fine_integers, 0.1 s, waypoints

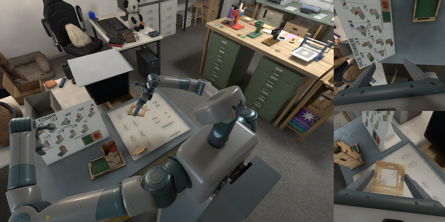R 663 18 198, 20 46 -87, 73 -66 -18, 111. L 666 583 298, 40 14 -90, -91 6 -40, 102. Base. Camera -95 356 1087, 52 -42 -75, -61 -79 2
66252,1790,19770,-25239,-10493,-5245,11081,66639,58291,29813,-19036,19569,-2603,10185,0,0,0

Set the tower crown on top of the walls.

62050,9931,22877,-23844,-11867,-5174,10083,66613,58349,29765,-19062,19741,-2646,10185,4,3,-3
